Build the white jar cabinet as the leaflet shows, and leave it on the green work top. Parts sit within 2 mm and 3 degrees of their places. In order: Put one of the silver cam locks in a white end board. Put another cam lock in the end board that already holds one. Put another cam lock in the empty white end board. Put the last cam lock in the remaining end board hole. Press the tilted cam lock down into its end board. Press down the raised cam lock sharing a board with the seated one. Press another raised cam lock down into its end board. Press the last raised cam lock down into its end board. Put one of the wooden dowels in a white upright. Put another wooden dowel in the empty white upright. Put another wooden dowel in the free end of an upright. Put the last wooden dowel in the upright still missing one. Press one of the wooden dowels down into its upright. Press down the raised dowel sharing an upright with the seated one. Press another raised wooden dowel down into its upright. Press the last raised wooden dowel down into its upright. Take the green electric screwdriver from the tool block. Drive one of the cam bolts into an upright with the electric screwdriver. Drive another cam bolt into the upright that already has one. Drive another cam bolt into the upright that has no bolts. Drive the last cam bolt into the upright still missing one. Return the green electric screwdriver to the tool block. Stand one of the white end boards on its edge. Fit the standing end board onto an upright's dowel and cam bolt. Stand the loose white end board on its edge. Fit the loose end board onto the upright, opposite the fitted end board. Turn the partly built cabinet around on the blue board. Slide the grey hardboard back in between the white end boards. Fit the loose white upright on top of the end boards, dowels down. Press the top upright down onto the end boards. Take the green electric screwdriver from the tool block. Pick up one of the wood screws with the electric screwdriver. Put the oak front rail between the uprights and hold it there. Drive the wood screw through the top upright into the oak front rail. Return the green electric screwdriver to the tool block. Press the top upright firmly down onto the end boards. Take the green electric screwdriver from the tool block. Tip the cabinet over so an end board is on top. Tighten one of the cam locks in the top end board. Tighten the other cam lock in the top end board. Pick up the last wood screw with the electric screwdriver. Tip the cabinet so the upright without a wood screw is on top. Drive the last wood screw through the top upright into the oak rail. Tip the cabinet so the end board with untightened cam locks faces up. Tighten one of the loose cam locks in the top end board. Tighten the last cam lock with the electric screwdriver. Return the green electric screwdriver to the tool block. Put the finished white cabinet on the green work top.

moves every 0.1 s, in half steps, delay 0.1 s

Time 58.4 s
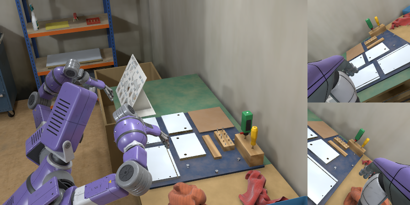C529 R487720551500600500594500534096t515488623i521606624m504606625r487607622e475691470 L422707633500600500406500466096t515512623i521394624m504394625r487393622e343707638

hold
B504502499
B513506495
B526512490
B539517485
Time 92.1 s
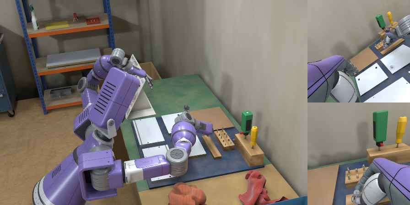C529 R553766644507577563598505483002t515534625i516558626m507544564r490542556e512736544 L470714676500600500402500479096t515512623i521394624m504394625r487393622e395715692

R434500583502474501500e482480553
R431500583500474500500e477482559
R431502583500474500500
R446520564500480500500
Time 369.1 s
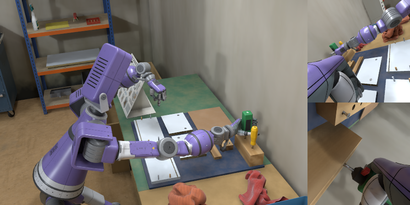C529 R615752620599504487513503599080t515501624i521598625m504593625r488594621e500737567 L494741678506598483426516565000t521456580i518452625m506456574r490460566e412735713

Ri500496500
hold
R500496500
R489492501
R472496503
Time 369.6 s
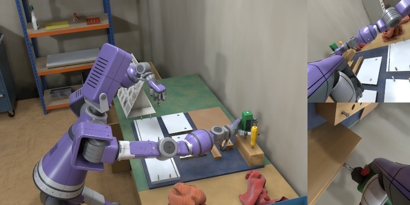C529 R615751620599504486513503599078t515501624i521593625m504593625r488594622e500737567 L494741678506598483426516565000t521456580i518452625m506456574r490460566e412735713

R459506505
R447502508e508512434
R429496511e503516430
R419496511e498522436
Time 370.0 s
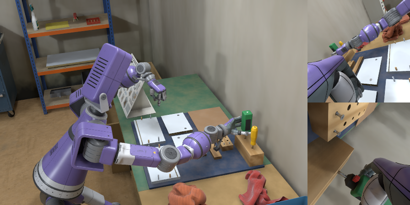C529 R605751622599504486513504599078t515501624i521593625m504593625r488594622e503740554 L494741678506598483426516565000t521456580i518452625m506456574r490460566e412735713

R427496510e494522456
R452494507500500500500e495512475
R479496503
hold
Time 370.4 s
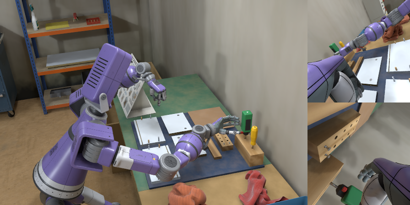C529 R592750623599504487513504599078t515501624i521593625m504593625r488594622e502743544 L494741678506598483426516565000t521456580i518452625m506456574r490460566e412735713

hold
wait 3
R502498501
hold
hold
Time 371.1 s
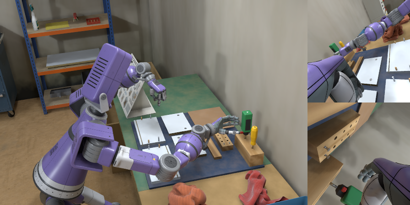C529 R592750623599504486513503599078t515501624i521593625m504593625r488594622e502743543 L494741678506598483426516565000t521456580i518452625m506456574r490460566e412735713

R500498500
hold
L500498500
R500490500e495504503 L500490500e500492500
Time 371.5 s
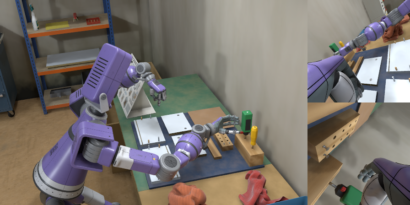C529 R593750624599504487513503599078t515501624i521593625m504593625r488594622e502743543 L494741678506598483426516565000t521456580i518452625m506456574r490460566e412735713

R500472500e488498508 L500476500e501480498
R500454500e485484511 L498460499501500498500e501466498
R501442498500500497500e485472511 L498446499e504460498
R500442500e487466510 L500444500e505456497
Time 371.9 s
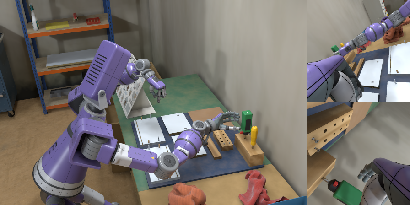C529 R593742623599504486513503599078t515501624i521593625m504593625r488594622e500742545 L494734678507598483426516565000t521456580i518452625m506456574r490460566e413731713

R499450502e487464510 L500452500e503458497
R500452500e487460510 L500454500e501460496
R500454500e485458511 L500456500e499460494
R500458500e484458513 L500456500e499460494
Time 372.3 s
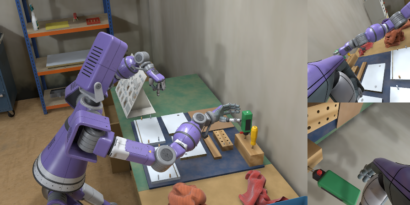C529 R593731623599503487513503599078t515501624i521593625m504593625r488594622e498734547 L494723678507598483426516565000t521456580i518452625m506456574r490460566e414722712

R500458500e483456512 L500458500e498458493
R498464499e481458513 L500462500e498460493
R500472500e478460518 L500468500e496462492
R500488500e474466522 L502480501e495468491
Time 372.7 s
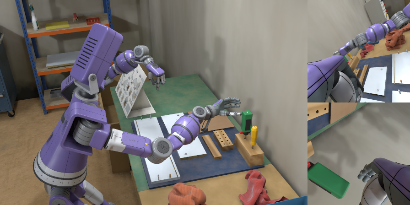C529 R592723623599503487513503599078t515501624i521593625m504593625r488594622e494725550 L494716678507598483426516565000t521456580i518452625m506456574r490460566e414713711

R500508500500500503500e480486518 L503500500499500502500
Re491502508
R500508500
hold
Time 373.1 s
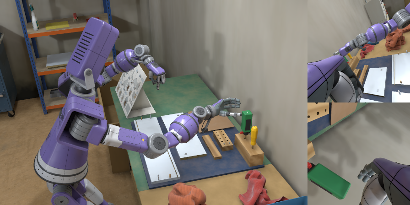C529 R593724623599504487513504599078t515501624i521593625m504593625r488594622e490721553 L494715678506598483426516565000t521456580i518452625m506456574r490460566e413709710

hold
hold
B500504500
B500511500
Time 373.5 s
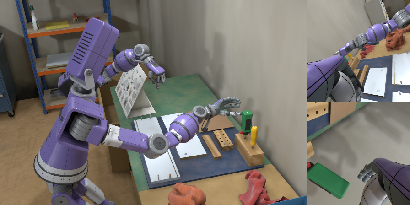C529 R593723623599504487513503599078t515501624i521593625m504593625r488594622e490721553 L494714678506598483426516565000t521456580i518452625m506456574r490460566e413709710

B500519500
B500525500
B501530500
B501533500
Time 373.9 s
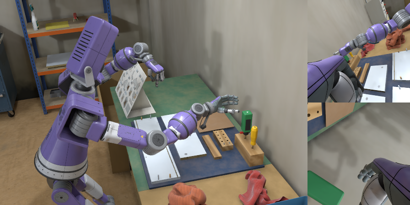C529 R591723632599504487513503599078t515501624i521593625m504593625r488594622e489721560 L492714686506598483426516565000t521456580i518452625m506456574r490460566e412709716

B501535500
B500534500
B500531500
B500526500
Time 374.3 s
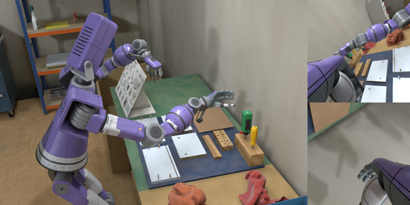C529 R588723646599504487513504599078t515501624i521593625m504593625r488594622e486721573 L490714701506598483426516565000t521456580i518452625m506456574r490460566e409709730

B500520500
B500513500
B500506500
hold
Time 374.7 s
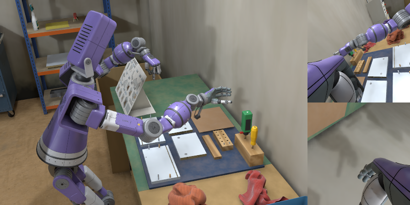C529 R587723653599504487513504599078t515501624i521593625m504593625r488594622e484721582 L488714708506598483426516565000t521456580i518452625m506456574r490460566e407709739

hold
hold
hold
hold
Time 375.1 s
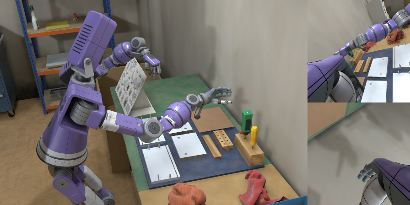C529 R587723653599504487513503599078t515501624i521593625m504593625r488594622e484721582 L488714707506598483426516565000t521456580i518452625m506456574r490460566e407709739

R500500500 Lt500500502i499497501
Lt499500513i499484504m500500510r500501504
Lt497515535i500465504m499492529r499500522
Lt495542542i501455501m498465547r498476549
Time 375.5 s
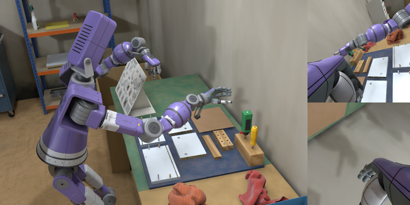C529 R587723653599504487513503599078t515501624i521593625m504593625r488594622e484721583 L488714708506598483426516565000t521455588i516444627m506457580r490461568e407709739

Lt495554529i504458497m498446540r497449552
Lm499451521r498437533
Li503486496m500471504r499454508
Lt500507498m500485500r500478498
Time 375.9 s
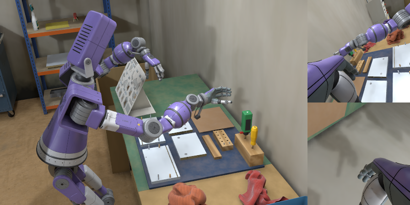C529 R587723653599504487513503599078t515501624i521593625m504593625r488594622e484721583 L488714708506598483426516565091t515507624i520399626m504404626r487408624e407709739

Lr500491498
R497500500t500499500i500501500m500501500r500501500 Lm500495500
R485500503506500505500t500493500i500506500m500507500r500506500 L503504503498494496500
R466502506514498511500t500488499i500509500m500512500r500512500 L506510505496484492500
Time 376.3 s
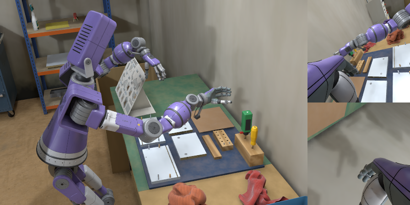C529 R586723653599504487513503599079t515500624i521594625m504594625r488595622e484721583 L488714708507598483425516565096t515512623i521399626m504394626r487393622e407709739

R447504511524498518500t501489499i500509499m500511500r500511500 L506514508495476488500
R436504512529498521500i500506499 L510516510493472484500
R429506514531496523500i500503499 L511518512494468482500
R429506514531496523500 L512518510494468482500
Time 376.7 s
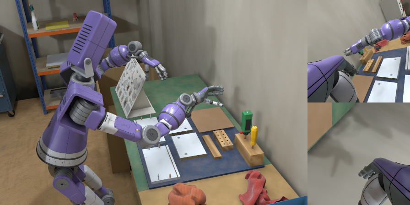C529 R575725655598519490512488598096t515488623i521603625m504606625r488606622e481727578 L490717709519596481417526550096t516512623i521399626m504394625r487393622e400711739

R430508512531496523500 L511520509491468482500
R433506512531498523500 L511520509491468482500
R432506514531498523500 L512520510494468482500
R429506514531498523500 L512518510494468482500
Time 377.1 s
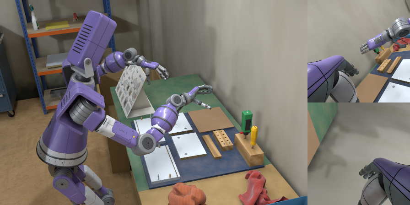C529 R562726658594534498513470595096t515488623i521606624m504606625r488607622e476735576 L493720711533592481413538531096t516512623i521399626m504394625r487393622e391718736

R431508511531496523500 L511518509493468484500
R430508512531496523500 L512520507493468484500
R433506512531498523500e462534499 L512520507494468482500
R432506514531498523500e469526493 L514520509494468482500
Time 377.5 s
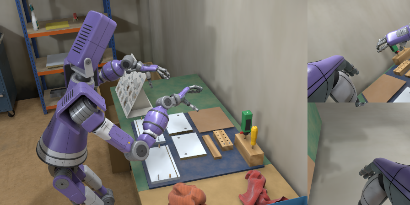C529 R545729662586550511518450585096t516488623i521606624m504606625r488607622e467744576 L497724714550585487414551505096t516512623i521399626m504394625r487393622e387729730

R433508512531496523500e470522489 L514520509494470482500
R433512512531496523500e469522487 L514518509494470482500
R433524512529496521500e455530492 L512520507494468482500
R436538512528498520500e440536497 L512524507493468484500
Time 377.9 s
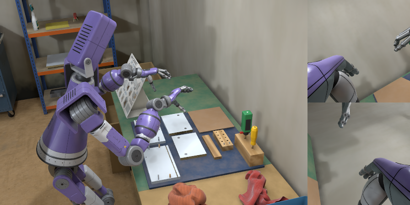C529 R530731665576560526526436572096t516488623i521606624m504606625r488607622e460749574 L500728716563578496423562484096t516512623i521399626m504394625r487393622e386742718

R446554509523498516500e430538500 L514536509494468482500
R461566507517498511500 L514548509496470483500
R476574504509498505500 L512564505497476487500
R482578503506500502500 L512572505498482490500
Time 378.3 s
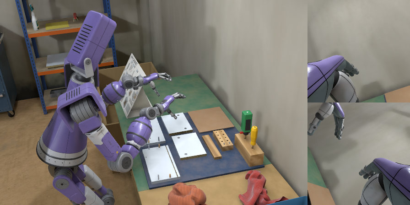C529 R520743667569563536532429563096t516488623i521606624m504606625r488607622e447756573 L503736718572569507437569465096t516512623i521399626m504394625r487393622e389756698

R485578503503500503500 L509576505501486493500
R486578504503500503500 L506578505501490496500
R490570502504500501500 L506578502501492496500
R490558502 L506574502501492496500
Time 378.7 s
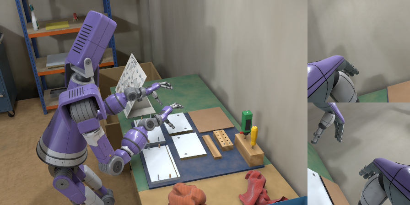C529 R516759668568563538533428561096t516488623i521606624m504606625r488607622e436760574 L505752719574566514443572460096t516512623i521399626m504394625r487393622e388761683

R494536501 L504568501501492496500
L503556503
R500502500 L503536503
L502514501500498500500
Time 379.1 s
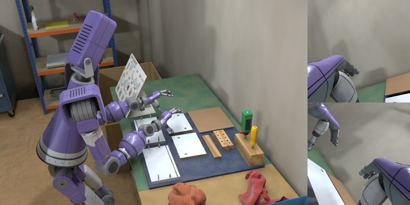C529 R516765668568562538533427560096t516488623i521606624m504606625r488607622e430761575 L506765720575564517447574458096t516512623i521398626m504394625r487393622e388762675

hold
hold
hold
hold
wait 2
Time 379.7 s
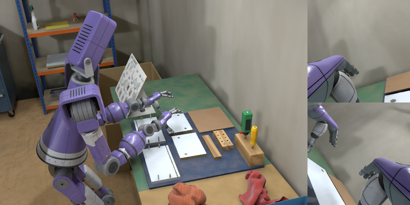C529 R515765668568562538533427560096t516488623i521606624m504606625r488607622e430761575 L506765720575564518447574457096t516512623i521398625m504394625r487393622e388762674

R502512501 L502514501
R500524503 L502526501
R500530503 L502528501
R500522503 L501520498
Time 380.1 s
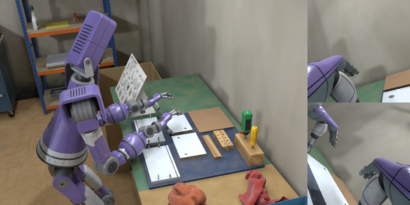C529 R516768668568562538533427560096t516488623i521606624m504606625r488607622e429762576 L506769720575564518448574457096t516512623i521398625m504394625r487393622e388762674

R498512509 L502512491
R497504513 L503504487
R497502516 L503502484
R496498517502500501500 L503498484t501501500
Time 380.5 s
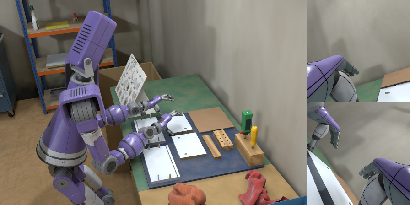C529 R515771670568562538533427560096t513487622i521606624m504606625r488607622e428762579 L506771718575564518448574457096t514511623i521398625m504394625r487393622e389762673

R494482511501500506500 L499484486498500506500
R491464505500500510500t507503502 L495468491497500510500t506503500
R492460501500500513500t509505503 L495462491497500510500t509503500
R493462499500500513500t510507503 L498462490495500512500t510503500
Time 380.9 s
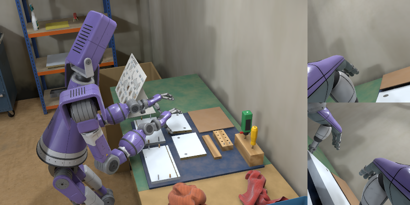C529 R514767671565566537536430561096t509483621i521606624m504606625r488607622e430761578 L506767716572567518444571457096t508510623i521398625m504394625r487393622e389762671

R502452494499500517500t511508504 L506452487494504516500t512504500e517498530
R512436492498500522500t511509504 L517438483492506519500t513503500e529494563
R528434494498500524500t512509504 L534436484491506521500t514503500e552488579
R543442499498500524500t512510504e592462501 L550446487489506522500t515502500e578484569
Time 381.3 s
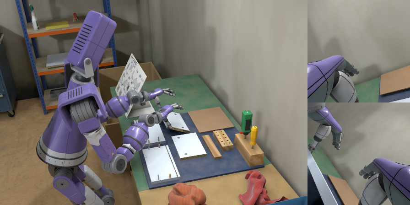C529 R516757669557575535544437563096t511484621i521606624m504606625r488607622e439759575 L507757714563576514434562458096t509512622i521398625m504394625r487393622e391762678

R556452505498500522500t513510504e605448496 L563456490491506521500t516502500
R563464505498502522500e606438494 L569466492491506521500t518502500
R559476507498502524500t513511504e584442505 L562478494491504521500t518502500
R551490504497502526500t500501500 L550492502492500525500t505500500
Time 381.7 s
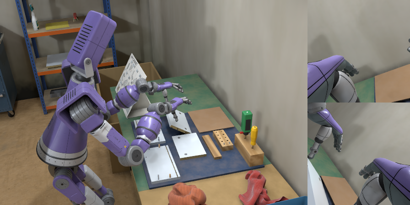C529 R527749669544583533553446565096t522492625i521606624m504606625r488607622e460749574 L519749713551586506423549458096t523514623i521398625m504394625r487393622e408758691

R543496507496500527500t493495498 L543500507493498528500t492498501
R543502507493500531500t492494498 L542504509491498529500t489498501
R545504508493500531500t495495498 L542506509493500531500
R545506508493500531500 L542508509493500531500
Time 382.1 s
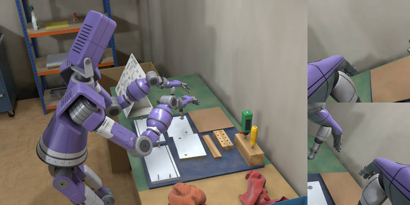C529 R536749670526592529563461567096t517489623i521606624m504606625r488607622e471740578 L528750714533594502416530455096t517513623i521398625m504394625r487393622e425751695

R542508509493500531500t499499500 L541512510493500531500
R542512509493502531500 L539514509493500531500
R542514509493502531500 L539516509493500531500
R539514509493500531500 L538514508494500529500
